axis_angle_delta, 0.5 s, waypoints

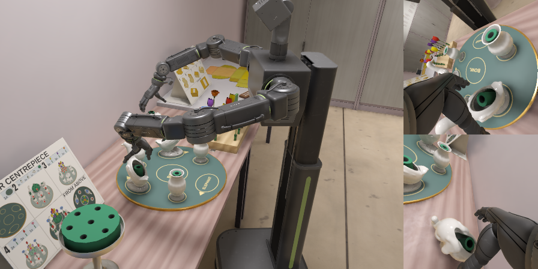R 546 -411 105, -18 -10 -98, 85 49 -20, 81, tips 13 -25 95, 18 103 95, 3 104 96, -11 104 93, -24 100 76. L 583 100 111, 35 -12 -93, 77 60 21, 81, tips 13 16 100, 17 -93 103, 3 -96 103, -10 -96 99, -23 -92 83. Base. Camera 423 1286 864, -7 -88 -48, -100 6 3

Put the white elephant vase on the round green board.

right position: 0.0 0.1 0.0; thumb: 0.0 0.0 0.0; middle: 0.0 0.0 0.0; ring: 0.0 0.0 0.0; little: 0.0 0.0 0.0
left position: -3.1 17.0 6.8; rotation: 0.63 -0.75 -0.18 27.5; thumb: 0.0 0.0 0.0; index: 0.0 -0.3 -0.2; middle: 0.0 0.0 0.0; ring: 0.0 0.0 0.0; little: -0.1 -0.2 -0.1
